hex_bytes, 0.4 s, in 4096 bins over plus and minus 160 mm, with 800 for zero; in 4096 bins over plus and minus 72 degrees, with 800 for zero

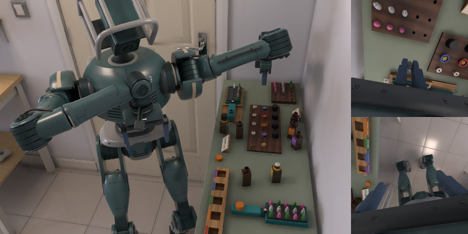R -141 710 799, 0 100 0, -97 0 -23, 110. L 338 864 1336, 1 100 1, -20 1 -98, 10. Base. Camera 952, -5 61 79, 100 7 0

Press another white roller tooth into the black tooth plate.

80080080080080080000037C8298078047FD807F1C800800800
